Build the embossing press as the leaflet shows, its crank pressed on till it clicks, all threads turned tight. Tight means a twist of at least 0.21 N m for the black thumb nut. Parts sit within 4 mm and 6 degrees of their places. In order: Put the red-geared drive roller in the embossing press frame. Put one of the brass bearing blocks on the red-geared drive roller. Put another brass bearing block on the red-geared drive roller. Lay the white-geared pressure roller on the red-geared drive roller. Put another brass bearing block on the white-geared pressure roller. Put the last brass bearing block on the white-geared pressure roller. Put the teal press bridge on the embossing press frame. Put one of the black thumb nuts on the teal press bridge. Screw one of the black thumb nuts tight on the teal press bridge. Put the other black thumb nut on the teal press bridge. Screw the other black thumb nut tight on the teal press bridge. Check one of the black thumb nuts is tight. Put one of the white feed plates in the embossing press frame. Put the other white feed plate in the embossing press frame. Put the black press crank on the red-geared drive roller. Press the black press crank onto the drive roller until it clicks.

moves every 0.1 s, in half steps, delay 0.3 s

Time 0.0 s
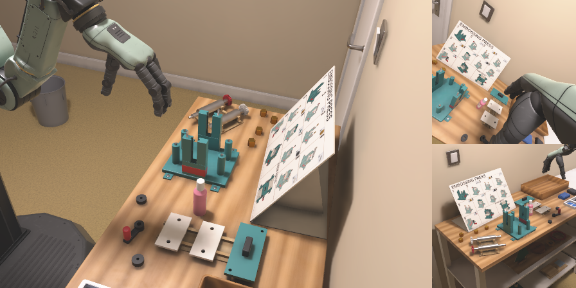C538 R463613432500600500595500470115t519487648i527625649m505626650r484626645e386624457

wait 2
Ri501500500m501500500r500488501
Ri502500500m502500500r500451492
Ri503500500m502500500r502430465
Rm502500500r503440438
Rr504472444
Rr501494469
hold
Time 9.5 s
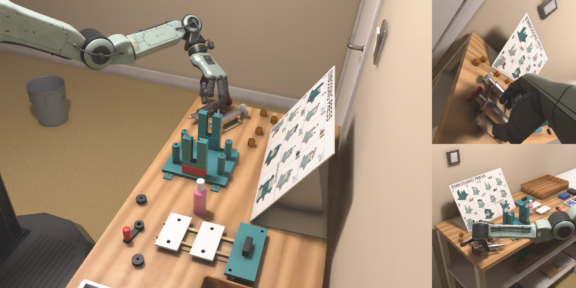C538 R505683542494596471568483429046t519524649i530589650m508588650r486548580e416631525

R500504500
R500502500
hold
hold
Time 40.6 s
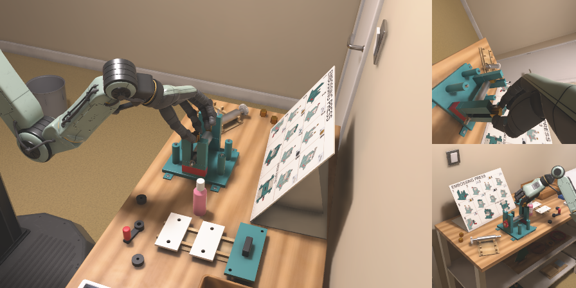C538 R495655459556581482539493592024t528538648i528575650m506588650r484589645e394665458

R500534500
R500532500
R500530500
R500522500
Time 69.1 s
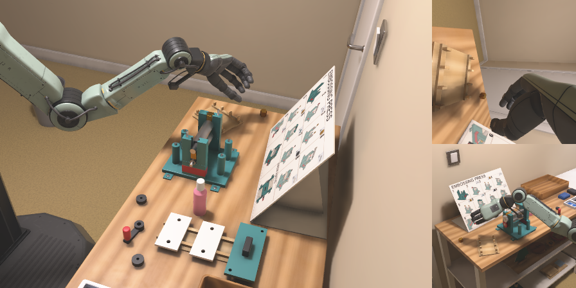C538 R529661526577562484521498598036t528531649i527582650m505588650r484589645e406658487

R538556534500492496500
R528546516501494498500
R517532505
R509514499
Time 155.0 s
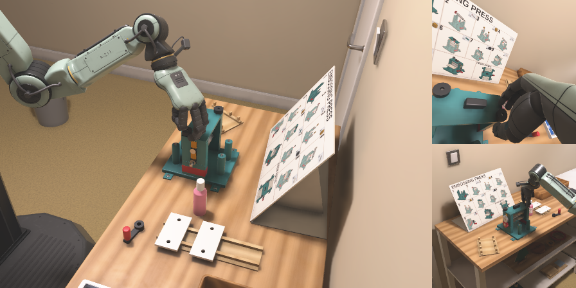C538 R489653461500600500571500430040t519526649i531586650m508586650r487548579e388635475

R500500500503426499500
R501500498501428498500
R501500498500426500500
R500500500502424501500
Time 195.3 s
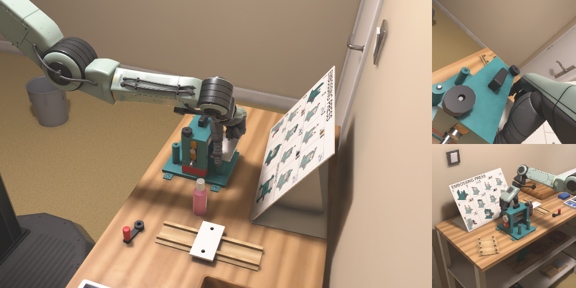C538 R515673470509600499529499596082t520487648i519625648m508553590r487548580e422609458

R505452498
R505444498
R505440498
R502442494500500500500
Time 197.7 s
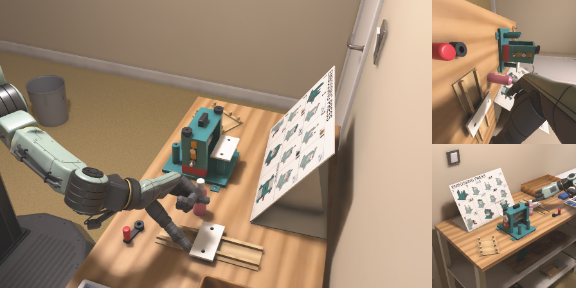C538 R498676402578558478527500596082t520487648i519625648m508553590r487548580e383631441

R502504501
hold
hold
hold
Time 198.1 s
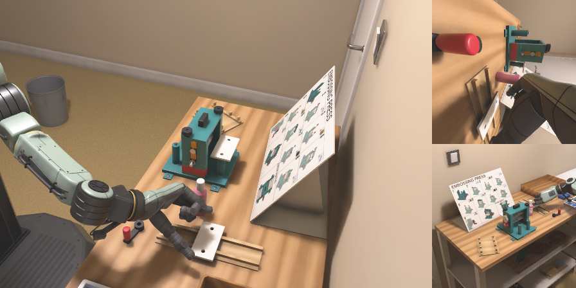C538 R499682401579557477528500596082t520487648i519625648m508553590r487548580e385630440

R502502501
R502504501
R507514499
R512522498
R512524497
R510524498
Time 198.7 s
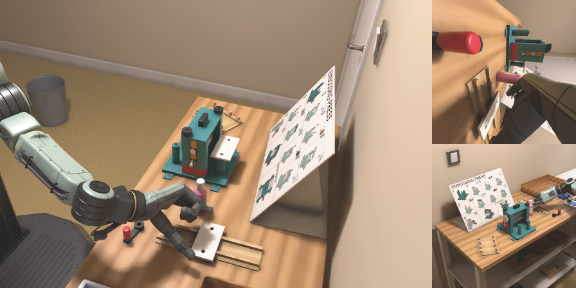C538 R500682401579557477528500596082t520487648i519625648m508553590r487548580e386630440

R510518498
R507514499
R505510498
hold
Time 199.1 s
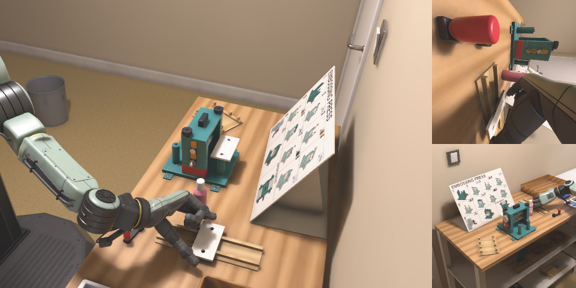C538 R502687401579557477528500596082t520487648i519625648m508553590r487548580e389628437

hold
hold
Rt500508501
Rt500509501
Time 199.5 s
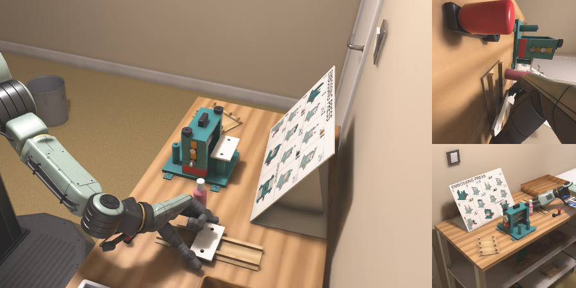C538 R504689400579557477528500596082t520487648i519625648m508553590r487548580e391626436

Rt500508501
Rt499505500
Rt499505500
Rt500504500
Rt500505500
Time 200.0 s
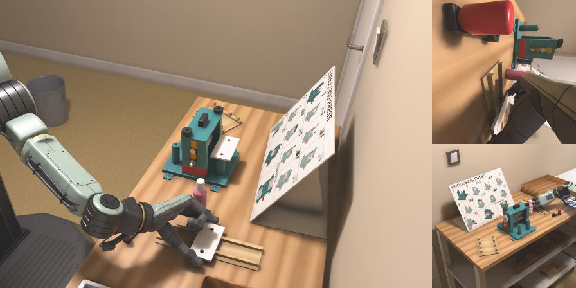C538 R503689400579557477528500596074t520496649i519625648m508553590r487548580e391626436

Rt500503500i500496501
Rt500506501i500491503m500500497r500500497
Rt501509501i501488503m500500496r500500496
Rt501510501i501491503
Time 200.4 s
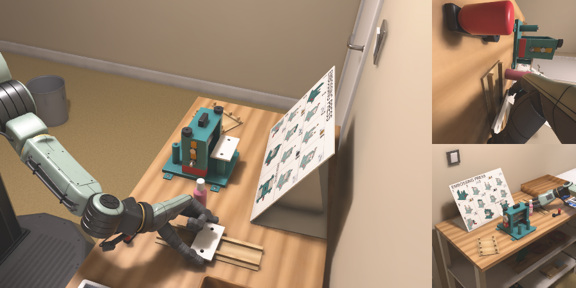C538 R503689400579557477528500596070t519500649i519626648m508553590r487548580e391626436

R500500500t501513500i501489503m500500496r500500497
R500492500m500500496r500500497
R500480500r500500497
R495462502m500500496r500501497
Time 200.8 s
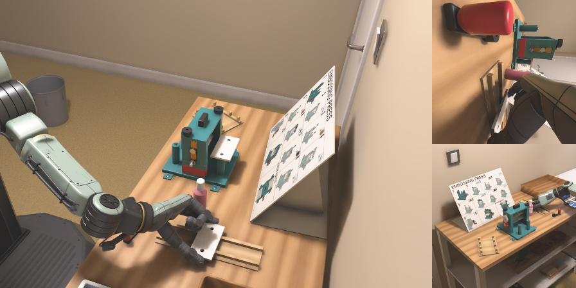C538 R503689400579557477528500596066t519502649i519621649m508553586r487549576e391626436

R485440504499500502500t500507500i500493501r500501497
R473428506t500499500i500509498m500500507r500500505
R463428510499500502500t500501500i500507498m500500509r500499508
R472454510t500502500i500505498m500500508
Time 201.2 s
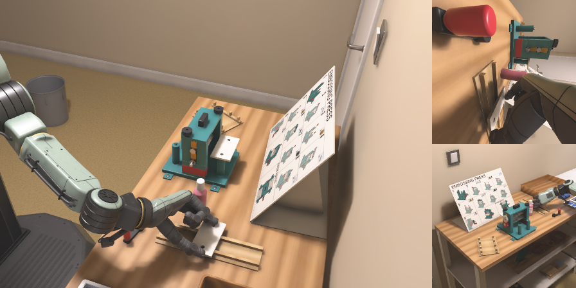C538 R503685400579557477528500596050t520513649i520612652m508553582r487549573e389628438

R491484505i500500499
hold
Rt500502500
R498500499
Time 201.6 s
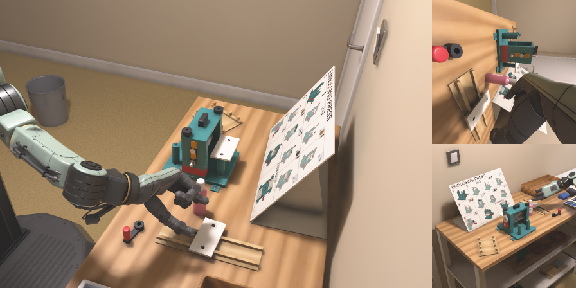C538 R496671402578558477528501596049t520515649i520613652m508553589r487548579e382632442

Rt500502500
Rt500502500i500510498
hold
Rt500502500
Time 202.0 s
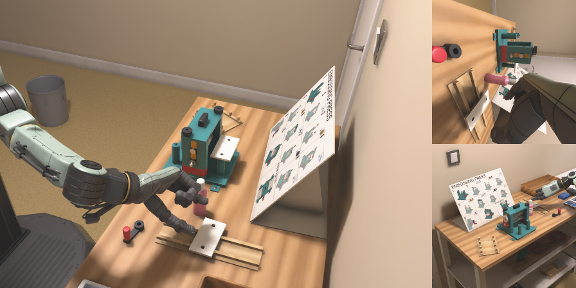C538 R497671402578558477528501596045t520518649i520611652m508552589r487548579e382632442

hold
Rt500502500
hold
hold
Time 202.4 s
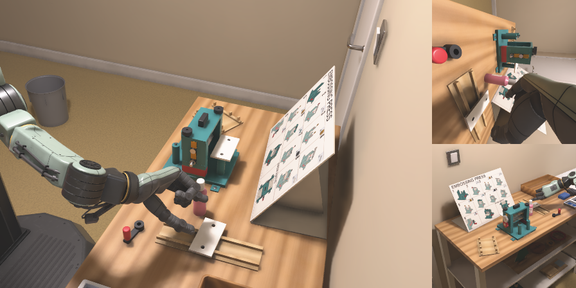C538 R496671402578558477528501596047t520520649i520619650m508552589r487548579e382632442

Rt500501500
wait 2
Rt500501500
Rt500500499i500499500
Rt500497500i500502500
Rt499500500i499499499
Ri499500499
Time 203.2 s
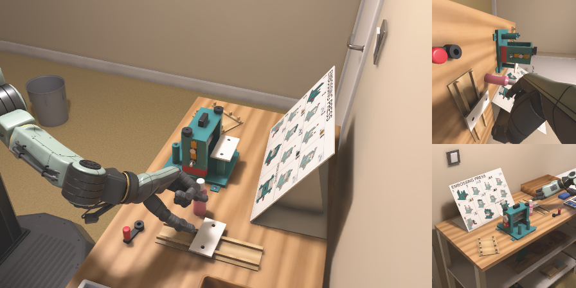C538 R496671402578558477528501596045t520522649i520619650m508552589r487548579e382632442

Rt500501500i500496500
Rt500501500i500495500
Rt500501500i500495500
Rt500501500i500496500
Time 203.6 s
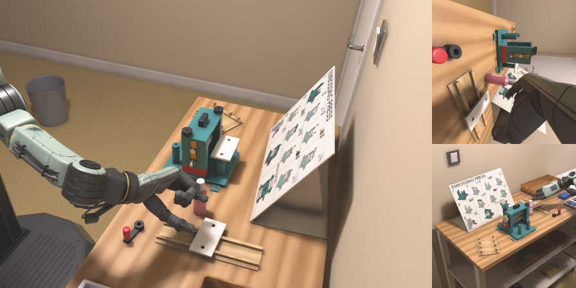C538 R496671402578558477528501596044t519522649i519617650m508552589r487548579e382632442

Ri500496500
Rt500501500i500495500
Rt500502500
Ri500496500
Rt500502500i500495500
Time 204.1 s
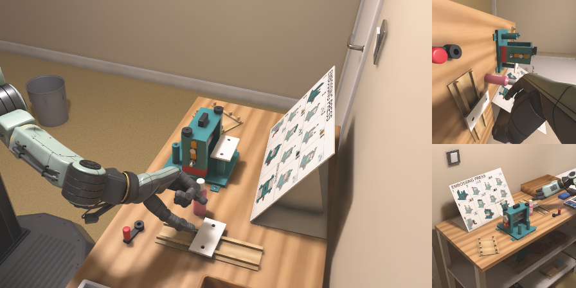C538 R496671402578558477528501596039t519522649i520609650m508552589r487548579e382632442

Rt500502500
Rt500502500i500495500
Rt500502500i500495500
Rt500502500i500495500
Rt500502500i500495500
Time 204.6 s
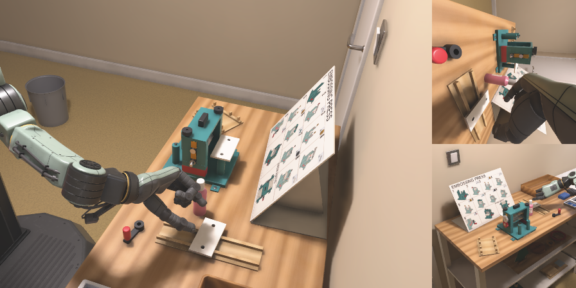C538 R496671402578558477528501596034t519525649i520603650m508552589r487548579e382632442

Rt500502500i500495500
Rt500503500i500495500
Rt500503500i500495500
Rt501503500i500495500
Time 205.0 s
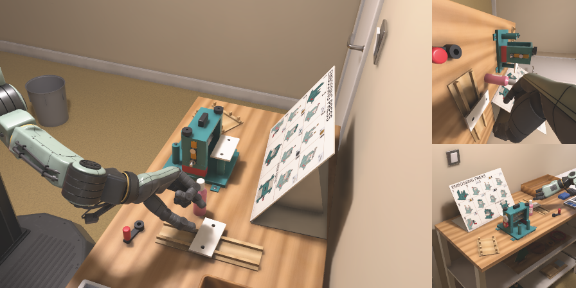C538 R496671402578558477528501596029t519527649i520597650m508552589r487548579e382632442

Rt500503500i500495500
Rt500504500i500495500
Rt500504500i500495500
Rt500504500i500495500
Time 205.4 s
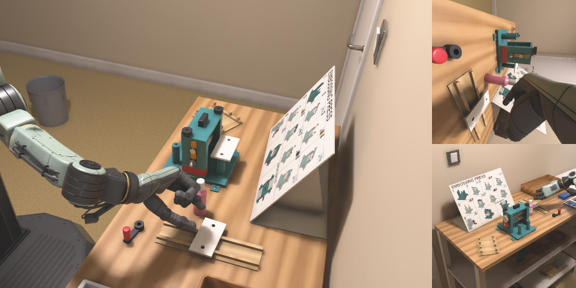C538 R496671402578558477528501596023t519530649i520591650m508552589r487548579e382632442

Rt500504500i500495500
Rt500504500i500494500
Rt500504500i500494500
Rt500504500i501494500
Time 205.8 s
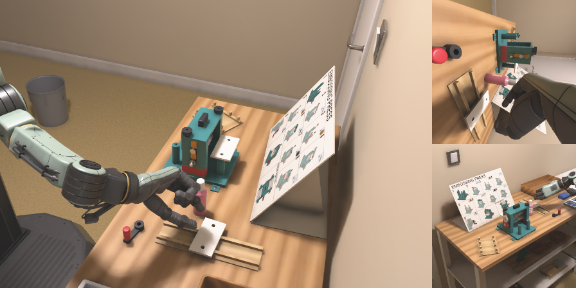C538 R496671402578558477528501596016t519534649i520586650m508552589r487548579e382632442

Rt500504500i501494500
Rt500504500i501494500
Rt500504500i501494500
Rt500504500i501494500
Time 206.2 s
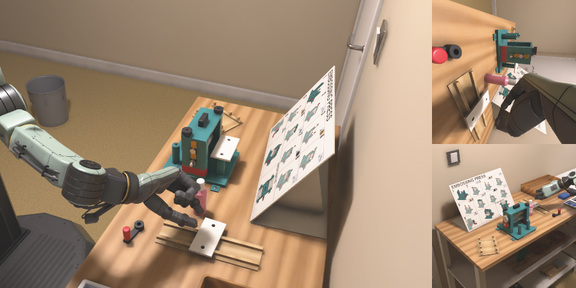C538 R496671402578558477528501596007t520539649i520579650m508552589r487548579e382632442

Rt499505500i500494500
Rt499505500i500494500
Rt500503500
R500498500t500494500i499504500
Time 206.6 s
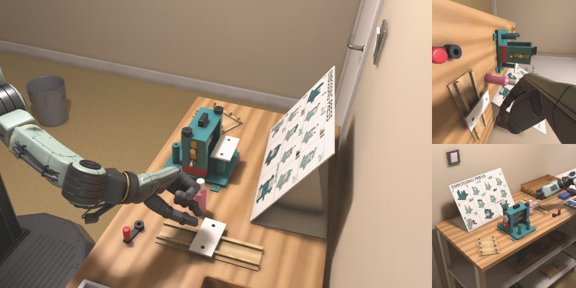C538 R496671402578558477528501596000t520544649i522571650m508552589r487548579e382632442

R500494500t500489500i499509500
R502484501501502503500t500487500i499512500
R502474501503502503500t500487500i498512500
R502470501507508509500t500488500i498512500
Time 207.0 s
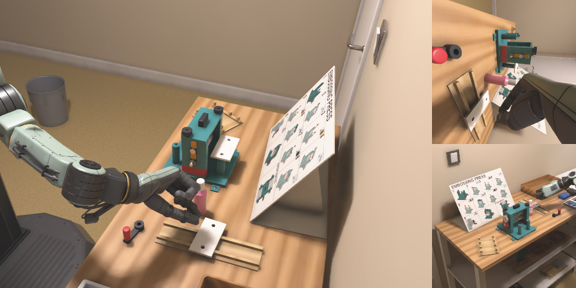C538 R496671402578558477528501596000t519547649i522567651m508552589r487548579e382632442

R504472502515516522500t500488500i499511500
R508480501522524531500t500489500i499511500
R510490502527530538500t500489500i500511500
R513496501528536540500t500489500i500511500
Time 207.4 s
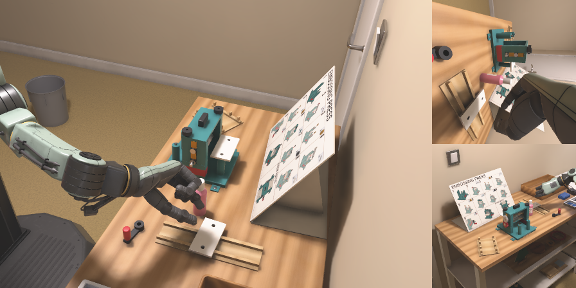C538 R496666402575562476531500595017t519531649i520581651m508553590r487548579e383632442

R513498501528542542500t500488500i500511500
R511502500528548542500t501488499i500511499
R513504501527550540500t501488499i500511499
R513504501525552539500t500489500i500511500
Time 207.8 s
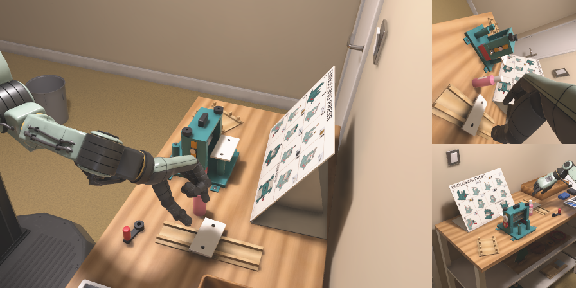C538 R497664403549584476552493585037t519518649i520595651m508553590r487548579e390628440

R511502500522554535500t500489500i500511500
R512504498517556531500t500489500i500511500
R509506499514558528500t500489499i500510498
R509506499512562527500t500491499i500508498
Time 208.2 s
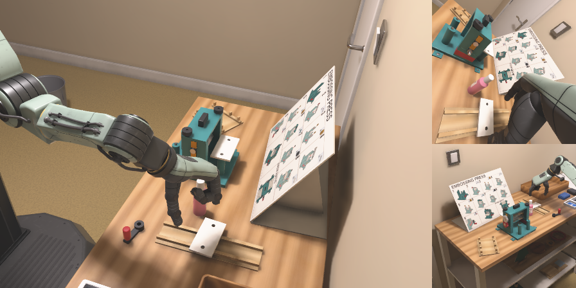C538 R498666403512598484581500558059t520503648i519610650m508553590r487548579e399622438

R509506499510564524500
R507506499508564521500
R505506498506564518500
R505506498502566512500
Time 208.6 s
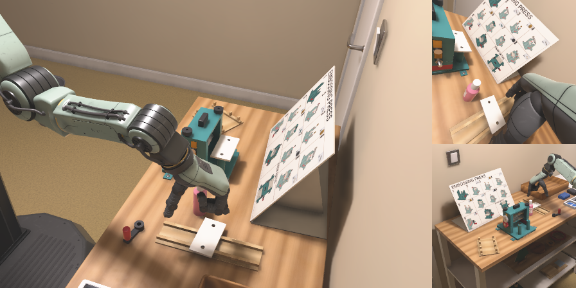C538 R499667403485599497597516518079t519489648i519621650m508553590r487548579e406617438

R504506500499568508500
R502506501496568505500
R502506501495566502500
R500506500494566499500
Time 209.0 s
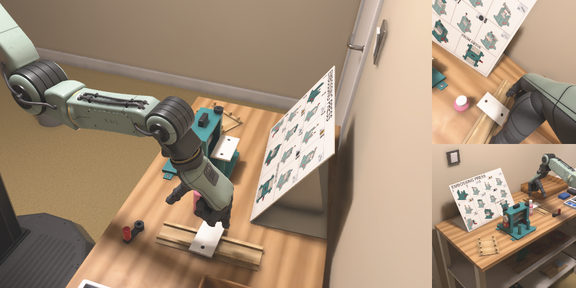C538 R500669403474596513591529471082t520487647i519622649m508553590r487548579e410615440

R499506502491568496500
R498506504489566491500
R500504504487564486500
R498506506486564483500
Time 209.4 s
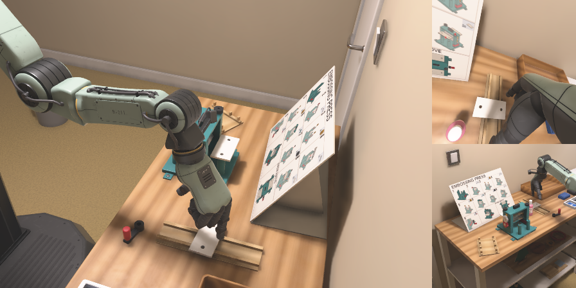C538 R501670404481596522564529429082t520487647i519622649m508553590r487548579e411616445

R498506506484564480500
R498508506483562478500
R498510506481558474500
R499514508483552473500
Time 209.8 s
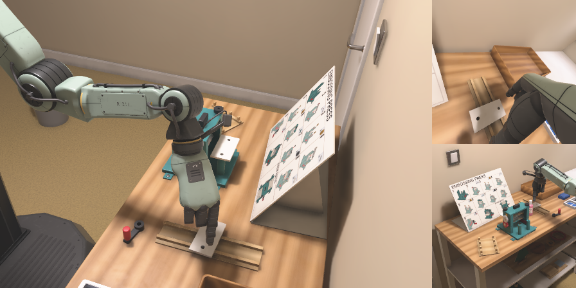C538 R501671404502598517523517404082t520487647i519623649m508553590r487548579e409620451

R501522507484544476500
R504528502488530482500
R506534501493516491500
R504528500497508497500
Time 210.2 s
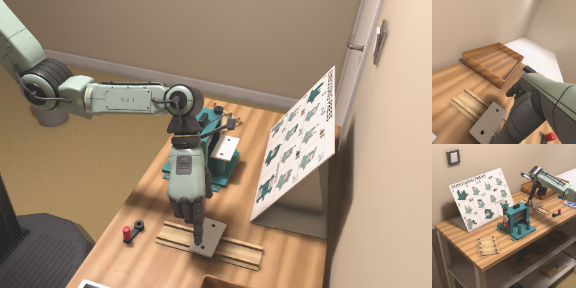C538 R502673405524597499481504402082t520487647i519623649m508553590r487548579e407623458

R503516499
R500508500
hold
hold
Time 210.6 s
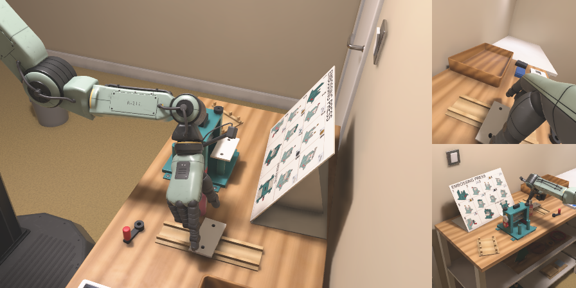C538 R503680404532594488466500406082t520487647i519623649m508553590r487548579e408623460

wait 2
R500502500e500492500
Re502480501
Re503470499
Re504466500
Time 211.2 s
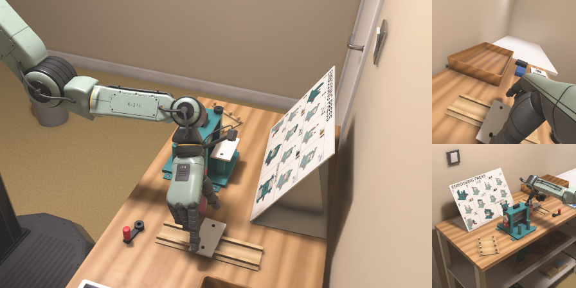C538 R503681404532594488466500406082t520487647i519623649m508553590r487548579e408623460

Re504462500
R500500500e507458499
Re507458499
Re507462499
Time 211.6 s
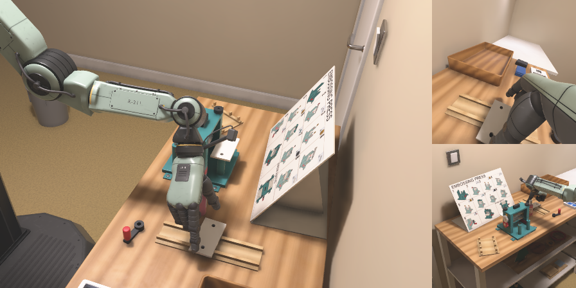C538 R503681404532594488466500406082t520487647i519623649m508553590r487548579e409617460

Re507468499
R500498500e504476500
Re503486499
hold
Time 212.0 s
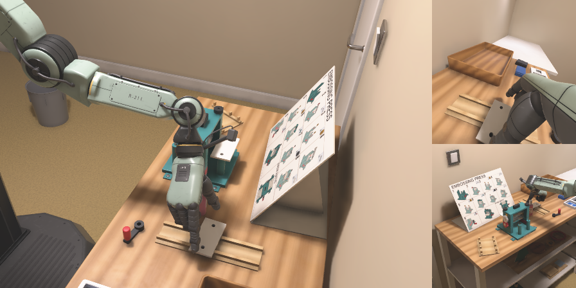C538 R503681404532594488466500406082t520487647i519623649m508553590r487548579e410608459

hold
hold
R500504500
R502510501
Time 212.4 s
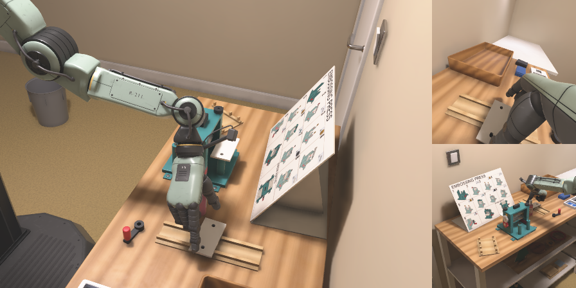C538 R503681404532594488466500406082t520487647i519623649m508553590r487548579e411604459

R503520499
R504528500501500498500
R505528498
R503524497
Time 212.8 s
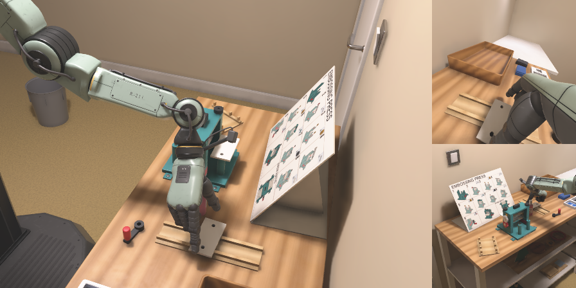C538 R504682404532594488466500406082t520487647i519623649m508553590r487548579e412604459

R503516499
R502508501
hold
hold
